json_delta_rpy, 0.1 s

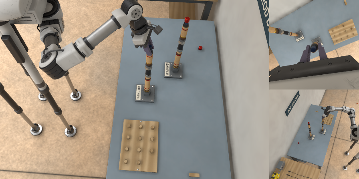R 715 -193 396, 35 -9 -93, -26 -96 -1, 26. Base. Camera 660 -887 1267, -1 49 -87, 100 2 0

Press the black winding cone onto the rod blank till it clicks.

{"arm": {"grip": 0.40}}
